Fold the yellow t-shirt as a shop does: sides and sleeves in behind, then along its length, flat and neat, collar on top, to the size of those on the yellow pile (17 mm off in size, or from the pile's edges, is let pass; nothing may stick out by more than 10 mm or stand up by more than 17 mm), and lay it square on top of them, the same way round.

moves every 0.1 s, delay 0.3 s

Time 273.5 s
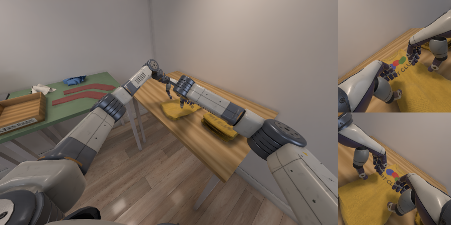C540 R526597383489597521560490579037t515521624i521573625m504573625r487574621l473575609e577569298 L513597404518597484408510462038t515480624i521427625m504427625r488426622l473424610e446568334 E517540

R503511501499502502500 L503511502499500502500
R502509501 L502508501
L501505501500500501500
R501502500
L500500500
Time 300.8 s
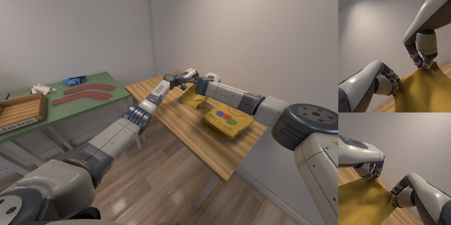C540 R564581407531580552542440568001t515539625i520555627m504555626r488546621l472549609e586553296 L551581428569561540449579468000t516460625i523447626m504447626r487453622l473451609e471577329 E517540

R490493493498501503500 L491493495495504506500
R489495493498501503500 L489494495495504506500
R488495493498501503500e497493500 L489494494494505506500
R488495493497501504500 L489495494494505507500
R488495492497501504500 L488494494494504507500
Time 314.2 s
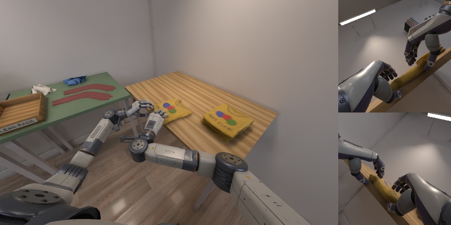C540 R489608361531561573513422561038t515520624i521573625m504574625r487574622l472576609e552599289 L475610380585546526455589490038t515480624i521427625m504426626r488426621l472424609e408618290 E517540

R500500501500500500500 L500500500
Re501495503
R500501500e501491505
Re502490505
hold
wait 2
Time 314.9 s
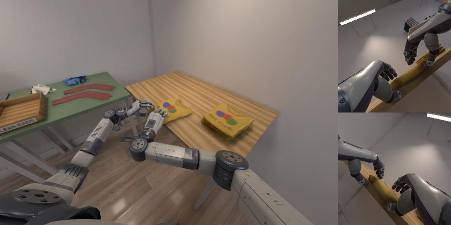C540 R489607361531561573513421560038t515520624i521573625m504574625r487574622l472576609e552597290 L475609381585546526455589490038t515480624i521427625m504426626r488426621l472424609e408618290 E517540

hold
R500500500
Re501486507
R499500500e501472513
Re499464515
Re496463513
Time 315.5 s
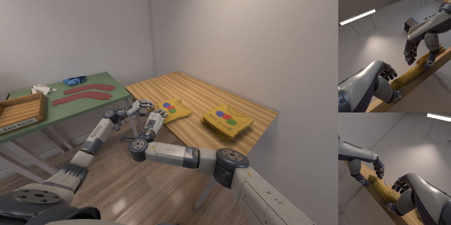C540 R489607361531561573514421560038t515520624i521573625m504574625r487574622l472576609e552596291 L475609381585546526455589490038t515480624i521427625m504426626r488426621l472424609e408618290 E517540

Re494463511
R499500499e492463509
Re489463507
Re491470504
R500500500
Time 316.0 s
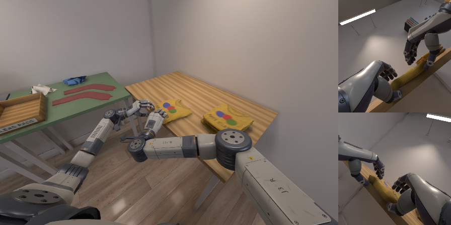C540 R489607361531561573514421560038t515520624i521573625m504574625r487574622l472576609e551579298 L475610381585546526455589490038t515480624i521427625m504426626r488426621l472424609e408618290 E517540

Re499494500
hold
hold
hold
R499498494e503505500 L495499496
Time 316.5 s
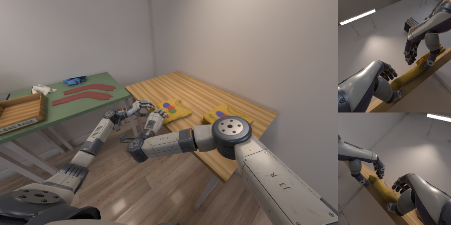C540 R489608361531561573514421560038t515520624i521573625m504574625r487574622l472576609e547567300 L475610381585546526455589490038t515480624i521427625m504426626r488426621l472424609e408618290 E517540

R499497489e505509500 L490497493
R499495489e507511499 L490495494
R498493493e505507499 L494494497500500501500
R499493497498500502500e504503500 L498493499498500503500
R498492500496501503500e504502500 L500491500497500505500
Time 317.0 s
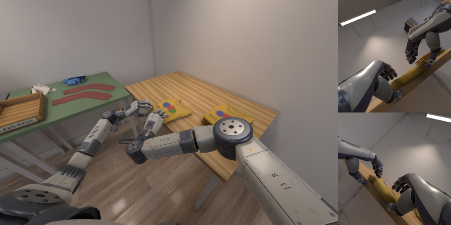C540 R489606358531561573514421560038t515520624i521573625m504574625r487574622l472576609e548568300 L473608379585546526455589490038t515480624i521427625m504426626r488426621l472424609e406618289 E517540

R498489503493501505500e503495501 L501487501495500507500
R498488504491502507500e503493501 L502486501494500510500
R498487505489503510500e503494501 L503483502492500512500
R498487505487503511500 L504482503491500514500
R499486505487503511500 L504483503491500515500
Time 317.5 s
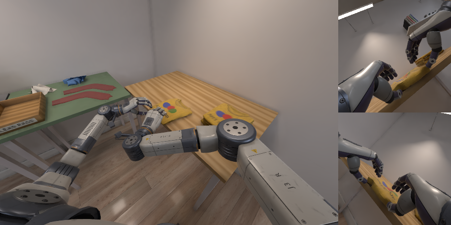C540 R488602358528568567519427566038t515520624i521573625m504574625r487574622l472576609e550570299 L472604378581554524448584485038t515480624i521427625m504426626r488426621l472424609e401614289 E517540

R500486504488504511500 L505483503490500516500
R502487504490504511500 L505484504491500515500
R505488504491504510500e506492501 L506485505492500513500
R510489506492505509500e510484502 L509487507492500513500
R514488507493505508500e513480502 L511487509492500513500
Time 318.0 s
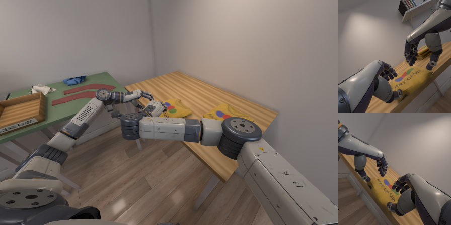C540 R487595359516586549536449578038t515520624i521573625m504574625r487574622l472576609e552568300 L474596380563577512427563473038t515480624i521427625m504426626r488426621l472424609e393598298 E517540

R518489508493505508500e514482502 L514488511492500513500
R520489509493505508500e518480501 L516489513492500512500
R521492510494505508500e517483501 L517492514493500512500
R520494511494504507500 L517493514494500511500
R519498510494503507500 L517495513494499510500
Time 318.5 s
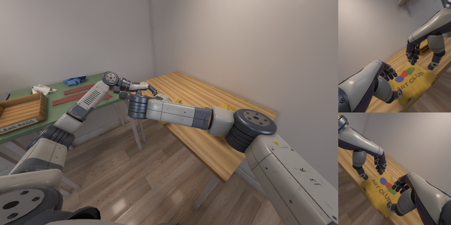C540 R493590362506593535550467580038t515520624i521573625m504574625r487574622l472576609e557561301 L479590384543590500415540466038t515480624i521427625m504426626r488426621l472424609e398586310 E517540

R518500510495503506500 L517497513495499508500
R519500511496503506500 L517499513496500507500
R518500511496503506500 L518500513496500507500
R518500510497502505500 L518500512497500506500
R517500510497502504500 L519500512497500505500
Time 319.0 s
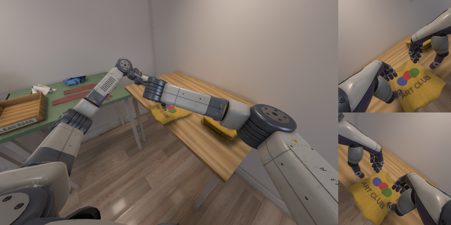C540 R503588367496597525559482579038t515520624i521573625m504574625r487574622l472576609e565557300 L487587390526596489410520462038t515480624i521427625m504426626r488426621l472424609e413578323 E517540

R517500510497502504500 L518500511497500505500
R516500510498501504500 L517500511498500504500
R515500509499501503500 L515500510499500503500
R513500507499501502500 L514500509499500503500
R510500506499500502500 L512500507499500503500
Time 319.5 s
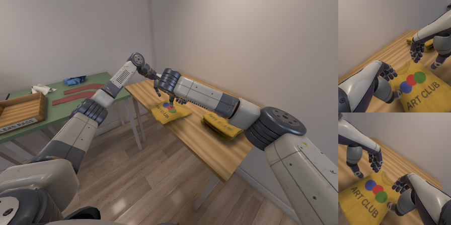C540 R512588372488597520563492577038t515520624i521573625m504574625r487574622l472576609e571559300 L496588396516597483408508461038t515480624i521427625m504426626r488426621l472424609e427571330 E517540

R509500506499500502500 L510500506
Re509464498 L506499504e507497501
Le501496501
R502498500500501500500 L499500499500500500500
hold
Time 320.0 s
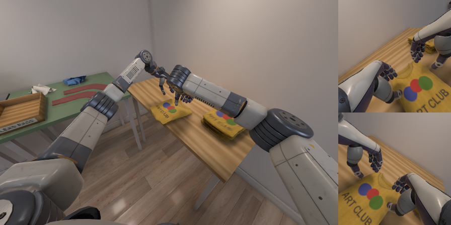C540 R517588376483597518564497577038t515520624i521573625m504574625r487574622l472576609e575560299 L502587400512597481408504461038t515480624i521427625m504426626r488426621l472424609e438566333 E517540

hold
hold
R497501499 L498501498
R493503498 L495502496
R490505497 L493505494
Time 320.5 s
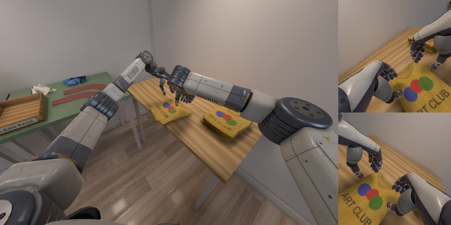C540 R518588376484597518564497577038t515520624i521573625m504574625r487574622l472576609e577551298 L502588400512597481408504461038t515480624i521427625m504426626r488426621l472424609e438566333 E517540

R489507497 L492507493
R488508496500500499500 L491509492
R488509496 L491510491
R488511495 L491512491
R489512495 L491512492
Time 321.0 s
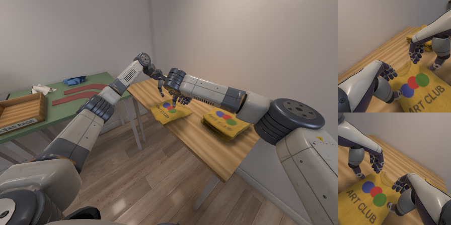C540 R514591375484597518564497577038t515520624i521573625m504574625r487574622l472576609e575552299 L499590398512597481408504461038t515480624i521427625m504426626r488426621l472424609e434569332 E517540

R490513495 L492512494
R492513496 L493513494499500500500
R493513496 L493512496
R494512496 L494512496
R495510497 L496510497
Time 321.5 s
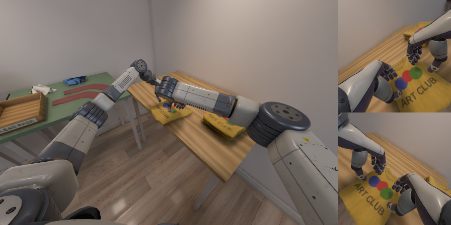C540 R508597372485597518564496577038t515520624i521573625m504574625r487574622l472576609e571555300 L495596393512597481408504461038t515480624i521427625m504426626r488426621l472424609e427574329 E517540

R497507498 L497508498
R499505499 L498504500
L500502500
hold
hold
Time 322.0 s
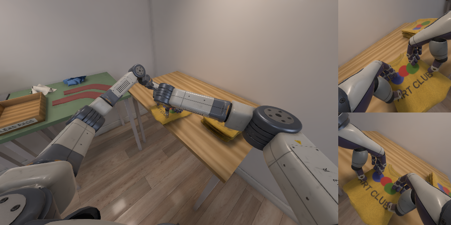C540 R505602371484597518564496577038t515520624i521573625m504574625r487574622l472576609e569558300 L492602392512597481408504461038t515480624i521427625m504426626r488426621l472424609e423578327 E517540

hold
R500502500 L500502500
R500504500 L500504500
R500505500 L500505500
R500504500 L500505500
R500504500 L500505500
